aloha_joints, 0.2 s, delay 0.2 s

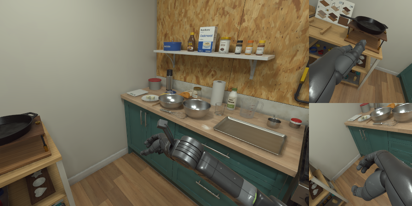R joints 27 46 -19 126 25 -75 104, 515 -236 765, 56 58 -59, 71 -71 -2, 39, tips 14 20 124, 23 74 125, 7 74 125, -10 40 66, -21 39 60. L joints 25 36 -11 129 23 -82 94, 505 227 781, 56 -57 -60, -72 -70 -1, 0, tips 65 -96 80, 23 -81 105, 5 -84 111, -13 -79 106, -32 -68 91. Torso joints 370. Base. Head -28 22. Camera 75 -45 1159, 82 -43 -39, -47 -89 0
[0.444, 0.637, -0.190, 2.254, 0.399, -1.439, 1.637, 0.00, 0.065, -0.096, 0.080, 0.023, -0.081, 0.105, 0.005, -0.084, 0.111, -0.013, -0.079, 0.106, -0.032, -0.068, 0.091, 0.476, 0.803, -0.324, 2.205, 0.445, -1.308, 1.815, 0.41, 0.014, 0.020, 0.124, 0.023, 0.074, 0.125, 0.007, 0.074, 0.125, -0.010, 0.040, 0.066, -0.021, 0.039, 0.060, 0.370, 0.000, 0.000, 0.000, -0.484, 0.391]

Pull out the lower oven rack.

[0.445, 0.636, -0.191, 2.252, 0.398, -1.439, 1.637, 0.00, 0.065, -0.096, 0.080, 0.023, -0.081, 0.105, 0.005, -0.084, 0.111, -0.014, -0.078, 0.106, -0.032, -0.068, 0.091, 0.477, 0.802, -0.325, 2.202, 0.444, -1.307, 1.814, 0.41, 0.014, 0.020, 0.124, 0.023, 0.074, 0.125, 0.007, 0.074, 0.125, -0.010, 0.040, 0.066, -0.021, 0.039, 0.060, 0.370, -0.113, -0.052, -0.134, -0.482, 0.391]
